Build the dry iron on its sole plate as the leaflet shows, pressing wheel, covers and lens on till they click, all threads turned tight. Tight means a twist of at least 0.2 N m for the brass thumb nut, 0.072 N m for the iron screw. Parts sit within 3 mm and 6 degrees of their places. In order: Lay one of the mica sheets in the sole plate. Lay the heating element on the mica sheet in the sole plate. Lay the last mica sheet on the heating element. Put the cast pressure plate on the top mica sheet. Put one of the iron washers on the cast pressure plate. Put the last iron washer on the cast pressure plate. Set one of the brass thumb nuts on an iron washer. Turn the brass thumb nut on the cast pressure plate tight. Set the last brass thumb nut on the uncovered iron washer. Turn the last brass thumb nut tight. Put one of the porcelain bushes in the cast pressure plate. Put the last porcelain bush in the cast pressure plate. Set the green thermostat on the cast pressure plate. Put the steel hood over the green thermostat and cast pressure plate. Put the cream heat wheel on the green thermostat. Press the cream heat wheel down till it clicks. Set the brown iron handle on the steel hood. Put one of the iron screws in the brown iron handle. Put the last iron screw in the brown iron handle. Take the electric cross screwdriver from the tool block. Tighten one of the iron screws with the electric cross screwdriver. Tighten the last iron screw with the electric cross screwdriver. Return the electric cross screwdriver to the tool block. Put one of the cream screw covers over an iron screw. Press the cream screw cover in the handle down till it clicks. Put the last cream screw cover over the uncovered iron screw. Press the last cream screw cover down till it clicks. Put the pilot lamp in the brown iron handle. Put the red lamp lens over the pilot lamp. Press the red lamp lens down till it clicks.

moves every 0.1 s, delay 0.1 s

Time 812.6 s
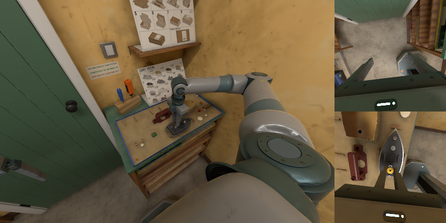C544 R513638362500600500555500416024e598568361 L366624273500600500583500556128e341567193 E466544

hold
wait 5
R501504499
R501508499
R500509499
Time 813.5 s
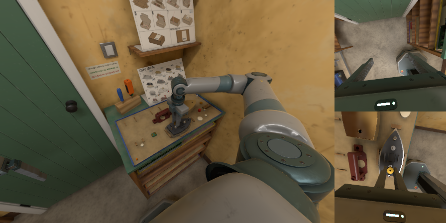C544 R513638362500600500555500416024e598568361 L366624273500600500583500556128e341567193 E466544

R500507499
R500505500
R501504499
R500503499
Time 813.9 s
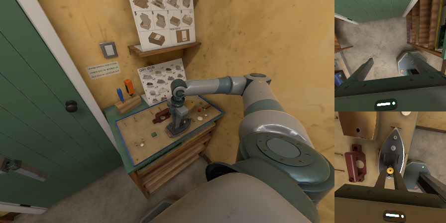C544 R513641362500600500555500416024e598569360 L366624273500600500583500556128e341567193 E466544

R500503499
R500503499
R501503499
hold
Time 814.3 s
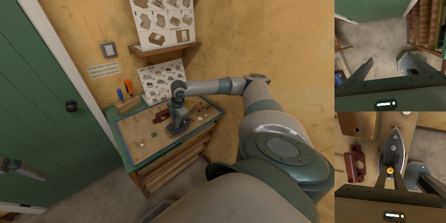C544 R513642362500600500555500416024e597570361 L366624273500600500583500556128e341567193 E466544

hold
hold
R500501499500488500500
R500502499500477500500
